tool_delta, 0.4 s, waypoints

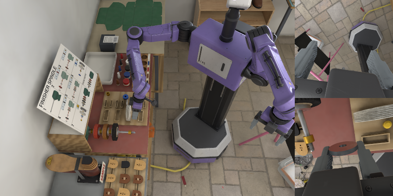R -115 1200 732, -22 96 -16, 6 18 98, 47. L 420 854 422, 0 100 0, -73 0 69, 94. Camera 1347, -3 82 57, 100 4 0

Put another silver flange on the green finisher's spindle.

R442425538508499502489 L500500500500500500500
